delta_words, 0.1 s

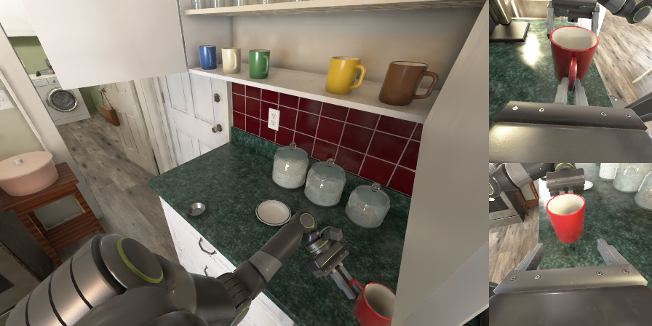R 372 572 161, -53 45 71, 80 0 60, 101. L 285 593 272, 54 46 -71, -80 2 -60, 10. Camera 678, 0 55 83, 100 0 0

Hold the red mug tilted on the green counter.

R left 17 down 6 away 19 tipaway 0 L up 1 tipaway 0 close 10
